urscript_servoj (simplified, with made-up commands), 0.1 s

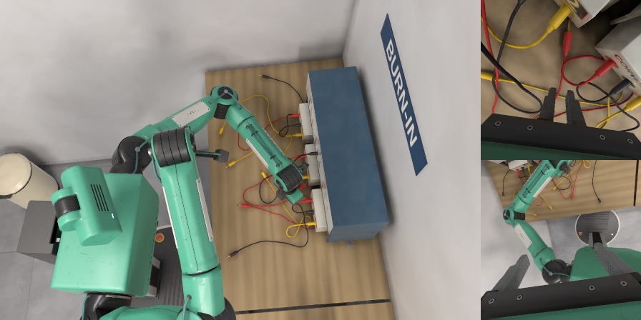R joints 128 -1 -60 83 -53 103 -83, 314 147 650, -3 26 -97, 11 -96 -26, 110. L joints 59 47 -73 102 69 -88 93, 565 252 46, 0 -1 -100, 66 -75 0, 17. Torso joints 707. Base. Camera 529 -246 1611, -9 38 -92, 100 5 -8
right: servoj([2.2283, -0.0193, -1.0391, 1.4454, -0.9294, 1.7923, -1.4477])
right: rq_move(0)
left: servoj([1.0345, 0.8250, -1.2739, 1.7789, 1.2003, -1.5320, 1.6235])
left: rq_move(215)
set_torso([0.707])
set_base([0.000, 0.000, 0.0000])

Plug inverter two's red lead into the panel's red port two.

right: servoj([2.2290, -0.0196, -1.0388, 1.4434, -0.9291, 1.7933, -1.4486])
left: servoj([1.0203, 0.8206, -1.2909, 1.7609, 1.1855, -1.5035, 1.6174])
set_base([0.000, 0.000, 0.0001])
